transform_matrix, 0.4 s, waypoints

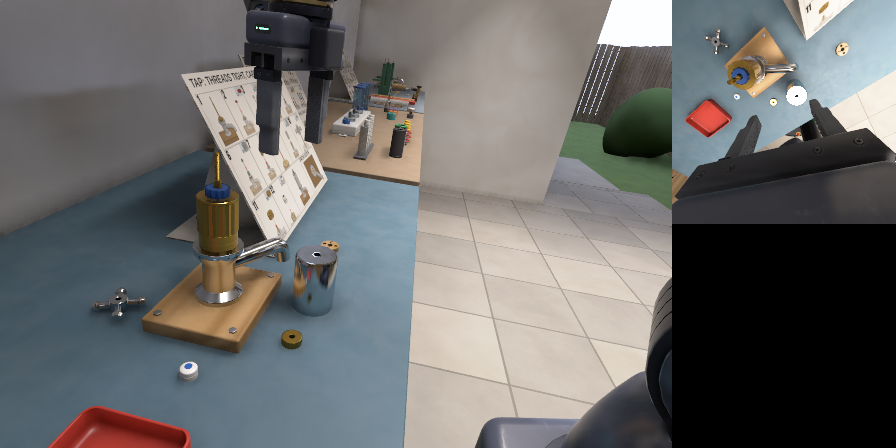R 363 -283 1088, 0 0 -100, -57 -82 0, 72. Camera 353 172 1194, -10 -90 -42, -99 6 11
matrix: 0.819 -0.573 -0.001 0.363 -0.573 -0.819 0.000 -0.283 -0.001 0.001 -1.000 1.088; gripper: 0.072

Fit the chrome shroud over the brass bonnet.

matrix: 0.819 -0.574 -0.005 0.323 -0.574 -0.819 -0.001 -0.286 -0.004 0.004 -1.000 0.955
